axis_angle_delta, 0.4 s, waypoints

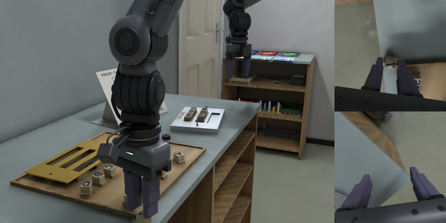R 249 -309 113, 0 0 -100, -59 -81 0, 74. L 168 646 43, 0 0 -100, 97 -26 0, 29. Base. Camera -116 1145 382, 41 -87 -28, -91 -42 -1

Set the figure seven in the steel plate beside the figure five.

right position: 0.0 0.0 0.0
left position: 0.1 0.1 -1.8; rotation: 0.02 -0.01 -1.00 0.5
base: 0.0 0.0 0.0
